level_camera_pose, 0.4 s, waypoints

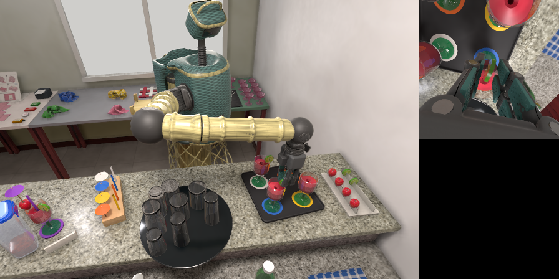R 280 689 630, -1 100 0, 24 0 -97, 24. Base. Camera 1954, -2 61 79, 100 2 0
R570672408499600500524500403024 B500500500

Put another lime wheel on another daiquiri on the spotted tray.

R574664409499600500524500403024 B500500499
